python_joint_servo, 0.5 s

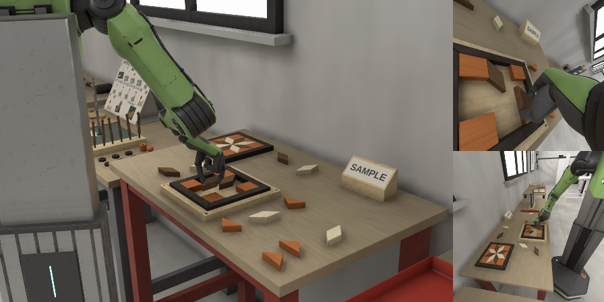R joints -33 35 118 -111 113, 152 -406 68, -24 1 -97, -25 -97 5, 19, tips 15 23 124, 15 69 125, 6 45 62, -11 43 55. Torso joints 884. Base. Camera -1289 -376 683, 94 -5 -34, -7 -100 -4
arm.servo_j([-0.584, 0.613, 2.059, -1.931, 1.977])
arm.gripper.move(0.019)
arm.move_thumb(0.015, 0.023, 0.124)
arm.move_index(0.015, 0.069, 0.125)
arm.move_middle(0.006, 0.045, 0.062)
arm.move_ring(-0.011, 0.043, 0.055)
torso.move(0.884)
base.move(0.000, 0.000, 0.000)

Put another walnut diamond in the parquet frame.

arm.servo_j([-0.555, 0.586, 2.026, -1.918, 1.968])
arm.gripper.move(0.004)
arm.move_thumb(0.016, 0.038, 0.121)
arm.move_index(0.017, 0.055, 0.122)
arm.move_ring(-0.010, 0.043, 0.056)
